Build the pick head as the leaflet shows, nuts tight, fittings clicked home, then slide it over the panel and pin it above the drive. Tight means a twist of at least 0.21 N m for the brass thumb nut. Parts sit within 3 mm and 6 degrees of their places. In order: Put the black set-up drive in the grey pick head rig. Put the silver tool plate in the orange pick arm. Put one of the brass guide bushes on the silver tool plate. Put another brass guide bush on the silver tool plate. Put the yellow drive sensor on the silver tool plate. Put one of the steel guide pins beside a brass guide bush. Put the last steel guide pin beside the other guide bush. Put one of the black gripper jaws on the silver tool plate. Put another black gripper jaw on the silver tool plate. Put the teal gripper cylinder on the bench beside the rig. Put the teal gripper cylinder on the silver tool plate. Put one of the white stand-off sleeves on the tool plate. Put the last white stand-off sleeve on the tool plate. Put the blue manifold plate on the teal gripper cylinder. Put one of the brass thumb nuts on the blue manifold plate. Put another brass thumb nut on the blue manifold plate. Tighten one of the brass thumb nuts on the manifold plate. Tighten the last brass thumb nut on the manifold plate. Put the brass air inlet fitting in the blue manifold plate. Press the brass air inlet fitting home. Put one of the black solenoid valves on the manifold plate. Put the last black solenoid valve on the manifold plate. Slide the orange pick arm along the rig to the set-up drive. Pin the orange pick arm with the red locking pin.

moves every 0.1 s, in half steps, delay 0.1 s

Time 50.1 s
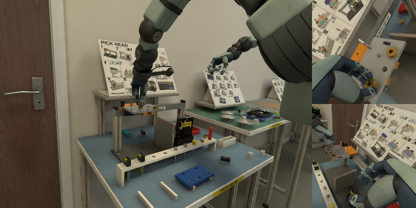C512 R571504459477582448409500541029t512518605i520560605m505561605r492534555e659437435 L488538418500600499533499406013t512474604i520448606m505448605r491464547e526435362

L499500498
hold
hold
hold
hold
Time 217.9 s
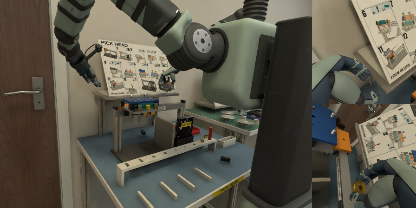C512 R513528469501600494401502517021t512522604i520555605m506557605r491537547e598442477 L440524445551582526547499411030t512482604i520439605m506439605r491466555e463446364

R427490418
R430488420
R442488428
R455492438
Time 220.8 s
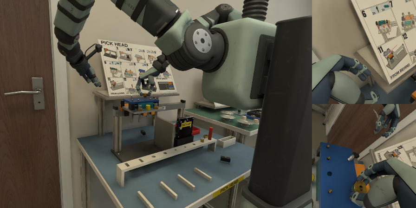C512 R491532443502600494402503519020t513523604i520555605m505557605r491537547e571444461 L440524445551582526546499411030t512482604i520439605m506439605r491466555e463446364

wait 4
Rt500505499i500498500m500497499
Rt500501500i500499500m500499500
Rt500499500i500501500m500501500
hold
Rt500499500i500501500m500501500
Ri500502500m500501500
Rt500496500i500505500m500505500
Rt500492500i500509500m500508500r500499504
Rt500492500i500508500m500508500r500497505
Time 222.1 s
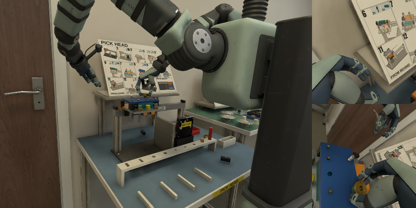C512 R491532443502600494402503519028t513519604i520559605m505561605r491537547e571444461 L440524445551582526546499411030t512482604i520439605m506439605r491466555e463446364

Ri500506500m500504500r500498506
Rr500499505
Rm501500500
R503490501t500499500r500500502
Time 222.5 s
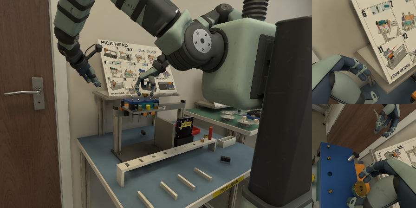C512 R491532443502600494402503519041t513513604i520566605m505566605r491534554e571444461 L440524445551582526546499411030t512482604i520439605m506439605r491466555e463446364

R504470502r500500501
R507458505
R516460507r500500501
R533478518
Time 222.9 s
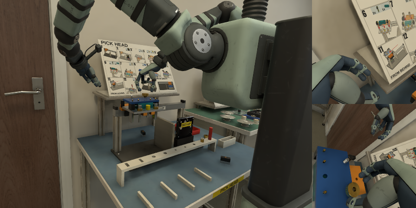C512 R492525444501600494402503519041t513512604i520566605m506566605r491534555e575440460 L440524445551582526546499411030t512482604i520439605m506439605r491466555e463446364

R556502532
R576524543
R589536550503500501500
R595542551
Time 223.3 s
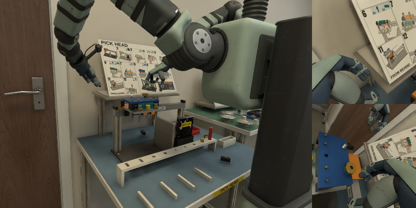C512 R503528451501600494402502519041t513512604i520566605m506566605r491534556e582439466 L440524445551582526546499411030t512482604i520439605m506439605r491466555e463446364

R595544551502498499500
R594546550e567526556
R592546551e572532555
R593548552503500501500
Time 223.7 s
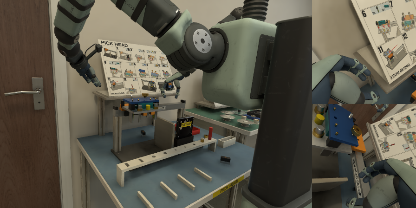C512 R522537462501600495402502519041t513512604i520566605m506566605r491534556e596441476 L440524445551582526546499411030t512482604i520439605m506439605r491466555e463446364

R593548552
R591552549
R591554549502498499500
R588558548
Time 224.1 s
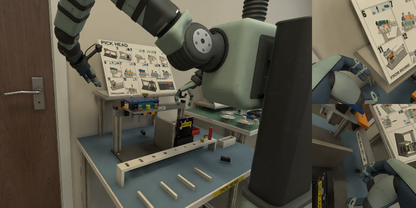C512 R543549474501600497402501518041t513512604i520566605m506566605r491534556e617452487 L440524445551582526546499411030t512482604i520439605m506439605r491466555e463446364

R585560550
R582564549503498501500
R581568548e578564510
R577572545e570564505
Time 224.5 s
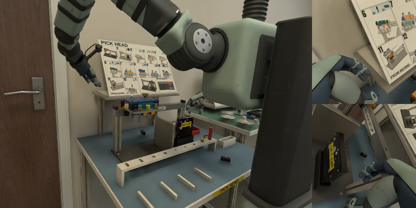C512 R560562485500600498401501517041t513512604i520566605m506566605r491534556e634464491 L440524445551582526546499411030t512482604i520439605m506439605r491466555e463446364

R573574545502500499500e557560502
R570578545503500498500
R566582542
R559580537503498501500
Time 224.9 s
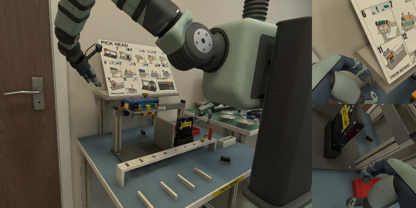C512 R574578495501600499401501516041t513512604i520566605m506566605r491534556e644476491 L440524445551582526546499411030t512482604i520439605m506439605r491466555e463446364

R548572530
R533560520
R518542511
R506524503
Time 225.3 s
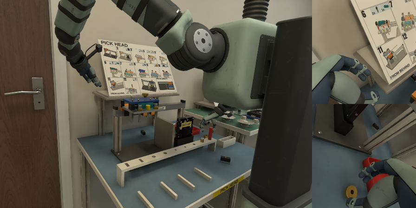C512 R581591500500600499401500515042t513512604i520566605m506566605r491534556e644485492 L440524445551582526546499411030t512482604i520439605m506439605r491466555e463446364

R502510499
hold
hold
R500510504502500499500
R498522508503500498500
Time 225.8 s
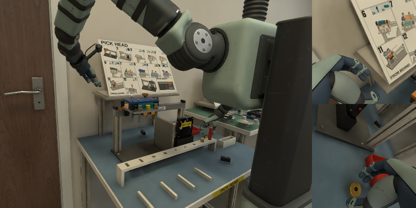C512 R581593500500600500401500516042t513512604i520566605m506566605r491534556e644486492 L440524445551582526546499411030t512482604i520439605m506439605r491466555e463446364

R497524506
R498518501
R502510499
hold
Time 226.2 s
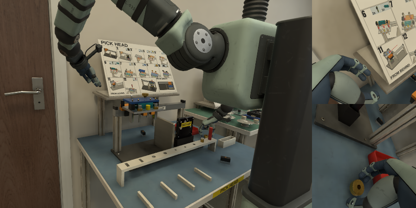C512 R580597501501600501401501516042t513512604i520566605m506566605r491534556e641489493 L440524445551582526546499411030t512482604i520439605m506439605r491466555e463446364

hold
hold
R502500499t500502500i500498500m500499500
Rt500505500i500495500m500495500
Rt500509500i500492500m500492500
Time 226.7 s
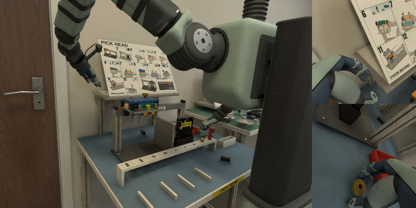C512 R580598501501600501401501516038t513514604i520565605m506565605r491534556e641489493 L440524445551582526546499411030t512482604i520439605m506439605r491466555e463446364

Rt500510500i500490500m500490500
Rt500504500i500498500m500499500r500500499
Rt500499500i500499500m499500500r500499500
Rt500499500m500497500
Rt500503500i500498500m500498500
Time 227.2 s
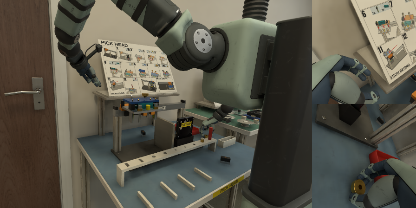C512 R580598501501600501401501516026t513520604i520558605m505559605r491534555e641489493 L440524445551582526546499411030t512482604i520439605m506439605r491466555e463446364

Rt500508498i499495499m500496499r500501498
Rt501513497i499494499m500495498r500500497
Rt501510498
Rt501509498i499494499r500500498
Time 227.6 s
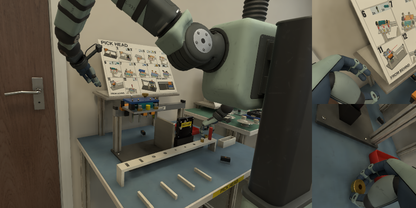C512 R580598501501600501401501516021t513523604i520557605m505557605r491534553e641489493 L440524445551582526546499411030t512482604i520439605m506439605r491466555e463446364

Rt501509498m500495499r500500498
Rt501510497i499493498r500500498e513508495
Rr500500498e523514491
Rr500500498e523516491 Le501502502
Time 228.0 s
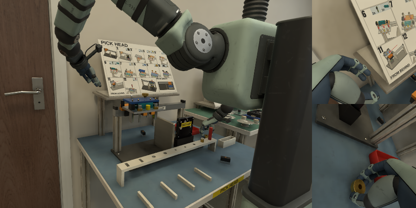C512 R580598501501600501401501516021t513523604i520556605m506556605r491533551e643491492 L440525445551582526546499411030t512482604i520439605m506439605r491466555e463446364

R497486495500498500500t501511497r500501498
R489468493m499495498r500501498
R472446484500496500500r500501498
R455430475500494500500
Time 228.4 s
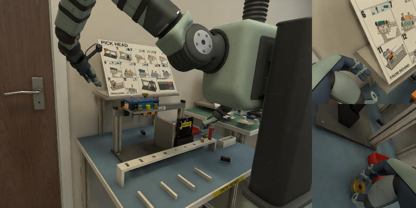C512 R579595501501600501401501515021t513523604i520556605m505556605r491534549e645490492 L440524445551582526546499411030t512482604i520439605m506439605r491466555e463446364

R441420467500492500500
R437418463500492500500r500501499
R435420459500492500500
R432422459500492500500
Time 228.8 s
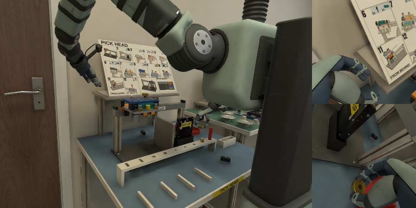C512 R568580495501600501400501510020t513523604i519556605m505555605r491535548e642480492 L440524445551582526546499411030t512482604i520439605m506439605r491466555e463446364

R431422457498490501500
R431424457498490501500
R431426457498490501500
R430428455500492500500e441452495
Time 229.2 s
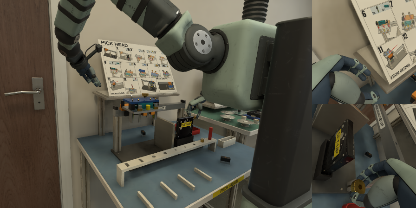C512 R552562485501600501400501503020t513523604i519556605m505555605r491536547e628465492 L440524445551582526546499411030t512482604i520439605m506439605r491466555e463446364

R429430453500490500500e439454491
R429430453499490503500
R429432453498490501500t500511497r500501500
R426434453500488500500
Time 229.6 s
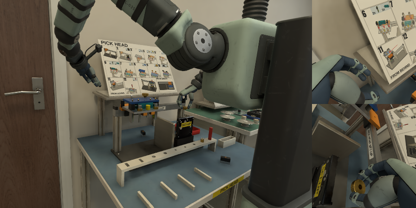C512 R539549476501600501400501496020t513523604i519556605m505555605r491536547e619458491 L440524445551582526547499411030t512482604i520439605m506439605r491466555e463446364

R424438449500488500500
R424442449499488503500
R423446448499488503500
R422450446501486502500
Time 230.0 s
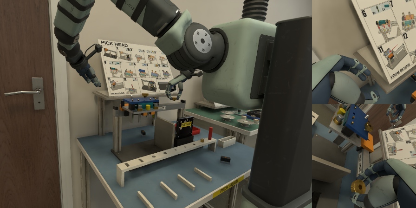C512 R521535464501600500401501487020t512523604i519556605m505555605r491537547e601448483 L440525445551582526547499411030t512482604i520439605m506439605r491466555e463446364

R418456443500486500500
R417462442500486500500e424496465
R416468440500484500500e423504464
R415476438501484502500e420510459
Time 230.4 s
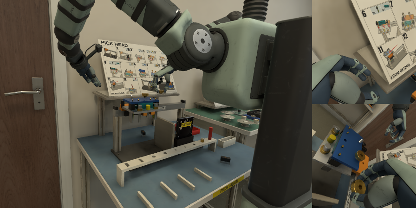C512 R503527452502600501403502477020t512523604i519556605m505555605r491537547e586446475 L440524445551582526547499411030t512482604i520439605m506439605r491466555e463446364

R415486438501486502500e420520459
R416494440499486503500e422530458
R426500444498488501500e428532456
R441506454500492500500e439530459
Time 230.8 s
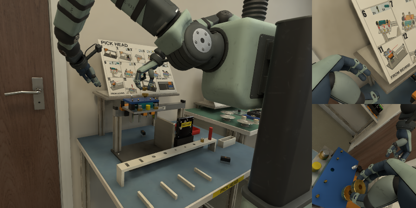C512 R487525441501600501405501468020t512523604i519556605m505555605r491537547e573449468 L440524445551582526547499411030t512482604i520439605m506439605r491466555e463446364

R459512466501496502500
R477516481
R492510493
R499502498
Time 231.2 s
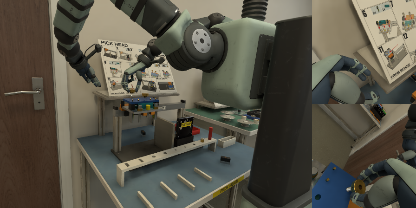C512 R477528433501600501407501464020t512523604i519556605m505555605r491537547e564454461 L440524445551582526547499411030t512482604i520439605m506439605r491466555e463446364

hold
hold
hold
R506500499
R508504498497500499500
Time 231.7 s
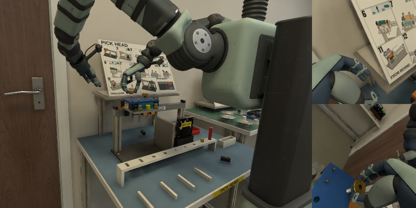C512 R477528433501600501407501464020t512523604i519556605m505555605r491537547e563454461 L440524445551582526546499411030t512482604i520439605m506439605r491466555e463446364

R507504500
R504504500
R504502500
R503502498
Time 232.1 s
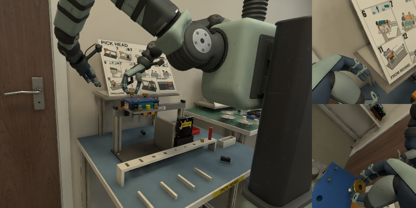C512 R477529433501600499407501464020t512523604i519556605m505555605r491537547e564455462 L440524445551582526546499411030t512482604i520439605m506439605r491466555e463446364

R503502498
R503502498
R503504498
R504508500
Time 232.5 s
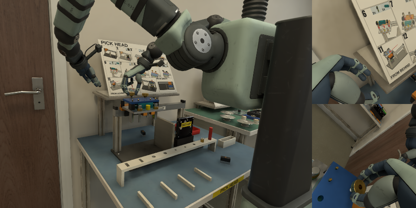C512 R477530433501600499407501464020t512523604i519556605m505555605r491537547e563455462 L440524445551582526546499411030t512482604i520439605m506439605r491466555e463446364

R504510500
R503508498
R503506498
hold
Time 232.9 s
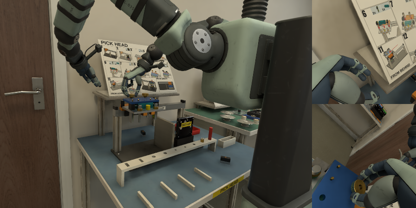C512 R477532433501600499407501464020t512523604i519556605m505555605r491537547e563456462 L440524445551582526546499411030t512482604i520439605m506439605r491466555e463446364

R503498498
hold
hold
hold
hold
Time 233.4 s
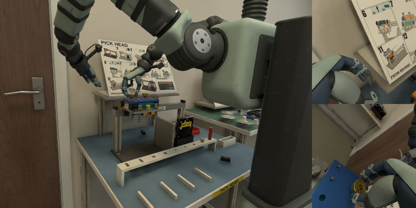C512 R477532433501600499407501464022t512522604i520556605m504556605r491537547e563456462 L440524445551582526546499411030t512482604i520439605m506439605r491466555e463446364

hold
Rt500506499i500496499m500498499
Rt500501500i500499500m500499500
Rt500499500i500501500m500501500
hold
Rt500499500i500501500m500501500
R504498500i500502500m500501500
Rt500496500i500505500m500505500
Rt501495500i500505500m500507500r500499503
Ri500504500m501506500r500497505
Rm501503500r500498505
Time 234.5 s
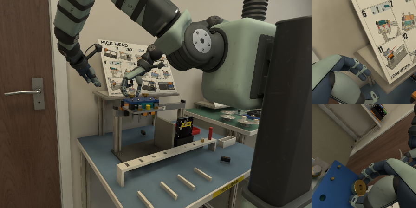C512 R477532433501600499407501464032t512517604i520562605m504562605r491536548e563456462 L440524445551582526546499411030t512482604i520439605m506439605r491466555e463446364

Ri500501500r500499505
Rr500500504
R504490500
R503474498
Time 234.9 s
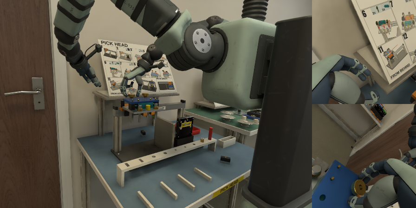C512 R477532433501600499407501464035t512516604i520563605m505564605r491534554e563456462 L440524445551582526546499411030t512482604i520439605m506439605r491466555e463446364

R511460503497504499500
R526456513490514499500
R549462529485522497500
R572470544482528497500
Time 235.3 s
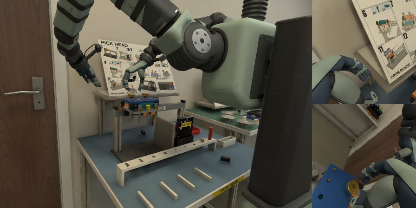C512 R480524435502600495405500470035t512516604i520563605m505564605r491534555e567452464 L440525445551582526546499411030t512482604i520439605m506439605r491466555e463446364

R587476554480530498500
R592480555479532496500
R594482554479532496500e597500559
R595482551479532496500
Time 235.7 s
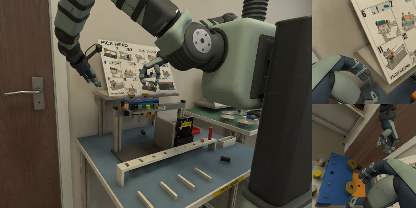C512 R498519446501598481400500492035t512515604i520563605m505564605r491534555e584448476 L440524445551582526546499411030t512482604i520439605m506439605r491466555e463446364

R595480551478532499500
R596478553478534501500
R597476552477534504500
R597476552478532506500
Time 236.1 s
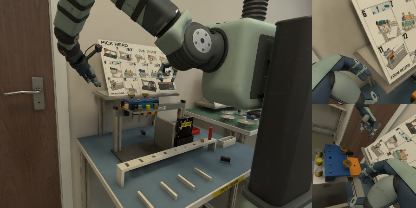C512 R519514458493593464402500519035t512515604i520563605m505564605r491534555e614450486 L440524445551582526546499411030t512482604i520439605m506439605r491466555e463446364

R596476550481532507500
R595474549482530506500e627534495
R595476549482528506500
R595476549484524505500
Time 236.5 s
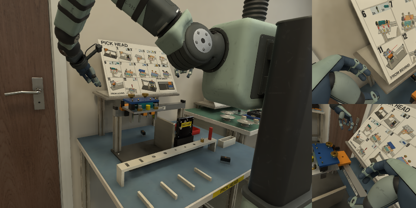C512 R536509467481588456408499538035t512515604i520563605m505564605r491534555e635454486 L440524445551582526546499411030t512482604i520439605m506439605r491466555e463446364

R595478549486520504500
R593478548489516502500
R585480543492512502500
R572482537
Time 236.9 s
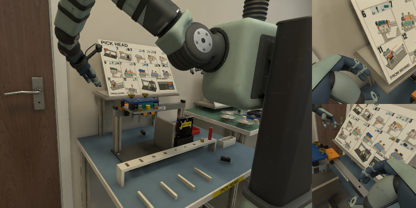C512 R557504478471582451415501552035t512515604i520563605m505564605r491534555e662466477 L440524445551582526546499411030t512482604i520439605m506439605r491466555e463446364

R556486528
R538490517
R522494510
hold
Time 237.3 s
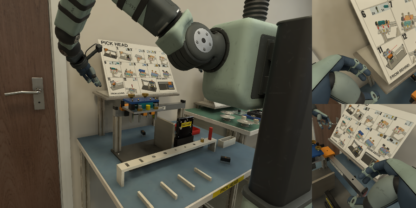C512 R566502483470582451415501553035t512515604i520563605m505564605r491534555e668470473 L440524445551582526546499411030t512482604i520439605m506439605r491466555e463446364

hold
hold
B498497503
B490489511
B479477523
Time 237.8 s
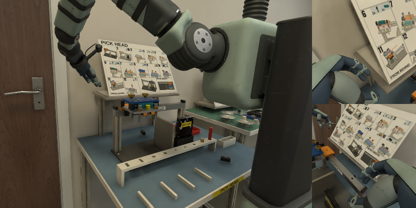C512 R565502483471582451415501552035t512515604i520563605m505564605r491534555e669470474 L440525444551582526547499412030t512482604i520439605m506439605r491466555e465446362

B470466533
B467462538
B469465535
B477474526
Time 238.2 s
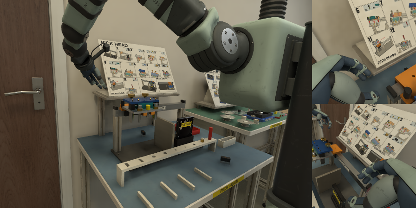C512 R573502478475582449411501545035t512515604i520563605m505564605r491534555e677471477 L452524429548582531554500416030t512482604i520439605m506439605r491466555e482445350

B488486513
hold
hold
hold
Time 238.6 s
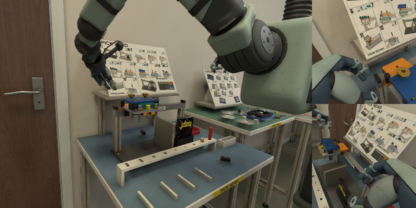C512 R579502476477582448409501541035t512515604i520563605m505564605r491534555e681470480 L460524421547582533558500419030t512482604i520439605m506439605r491466555e492446344

R507496496500500500500
hold
hold
hold
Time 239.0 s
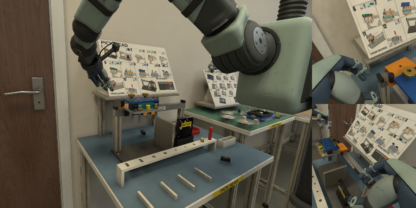C512 R578502476478582448409501541035t512515604i520563605m505564605r491534555e681470479 L458524421547582533558499419030t512482604i520439605m506439605r491466555e492446344

hold
hold
hold
L503496505497492502500t500503501i499497500m500497500e506486518
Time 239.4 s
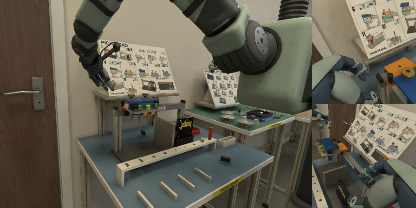C512 R577502476478582447409501541035t512515604i520563605m505564605r491534555e680470480 L458525421547582533558499418030t512482604i520439605m506439605r491466555e492446344

L502494515495480503500t500504501i499496500m500496500e513472534
L503498526490466506500
L505502529486454508500
L512502528484446509500
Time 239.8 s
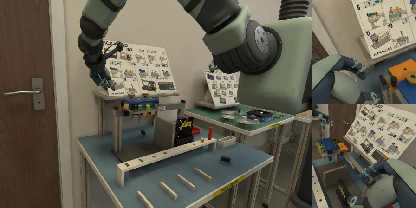C512 R578502476478582448409501541035t512515604i520563605m505564605r491534555e681470479 L458524424541584535568497427037t512485605i520436605m506436605r491466555e495441349

L516502523483444510500
L521500520483442510500
L523500516483442510500
L525498515483442510500
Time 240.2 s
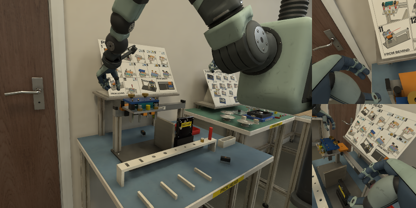C512 R578502476478582447409501541035t512515604i520563605m505564605r491534555e680470480 L460525429521591537591496460038t512486605i519435605m506435605r491466555e504431362

L529498513483444507500
L532498511483442503500
L533498509483442498500
L532496507484442496500
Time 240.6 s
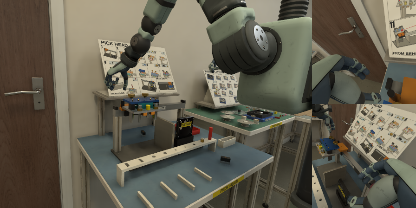C512 R578502476478582447409501541035t512515604i520563605m505564605r491534555e680470480 L465526432502596529600498499038t512486605i519435605m506435605r491466555e520425384

L533498504484442493500e542516564
L533498504483442491500e526522557
L530500503483442491500
L528500504483444491500
